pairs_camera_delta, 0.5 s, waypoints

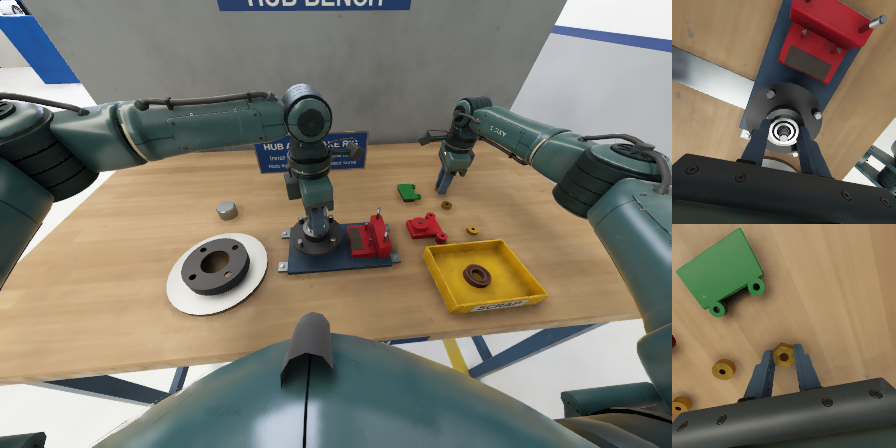R 311 -111 662, 0 69 72, 14 -72 68, 26. L -41 -5 456, 0 70 72, 28 69 -67, 35. Base. Head -5 46. Camera 412, 0 -70 -72

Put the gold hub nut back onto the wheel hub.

R: position x=-37 y=-6 z=-36 rotation rx=-0.3 ry=-10.8 rz=-11.2 grip=-11 | L: position x=+1 y=+1 z=+1 grip=+16 | base forward=+0 left=+0 turn_left=+0.0
